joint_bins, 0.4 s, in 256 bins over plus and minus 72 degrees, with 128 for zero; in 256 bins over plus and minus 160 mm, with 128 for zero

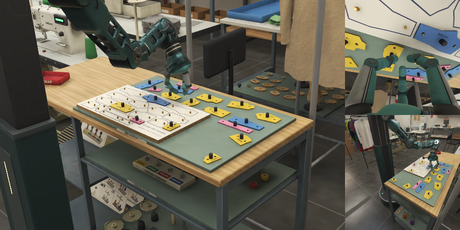R joints -24 37 64 -35 -108 -65, 569 157 73, 18 10 -98, 9 99 12, 24, tips 0 -20 152, 18 10 153, -18 10 153. Torso joints 710. Base. Camera -479 -1097 725, 56 71 -42, 77 -64 -5

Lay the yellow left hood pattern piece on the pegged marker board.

133 133 116 130 131 145 42 128 128 128 128 128 128 128 128 128 128 128 128 128
